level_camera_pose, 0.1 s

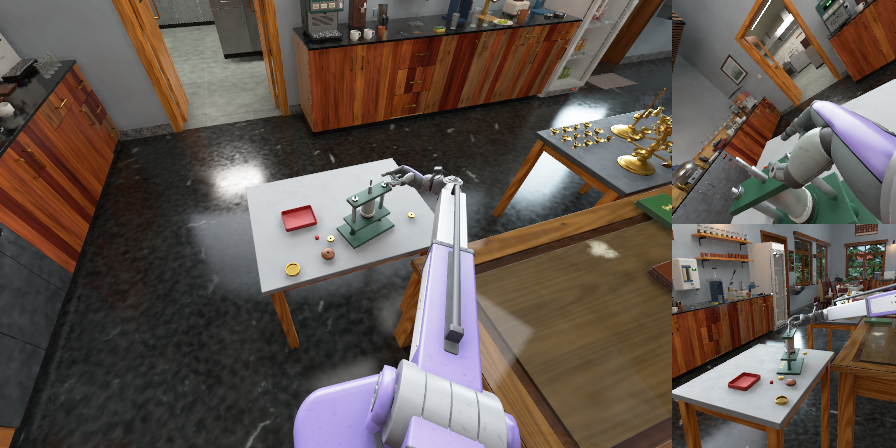R 192 677 814, -97 14 -21, -21 1 98, 16, tips 15 22 122, 15 73 123, 7 34 80, -8 30 72, -18 31 64. Base. Head -12 49. Camera 920, 0 76 66, 100 0 0
R548669454403514479479501598016t500500500i500500500m500500500r500500500l500500500 B500500500 E500500

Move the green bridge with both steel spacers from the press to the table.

R548665453403514479479501598017i500500499m499501502r500501503l501500504
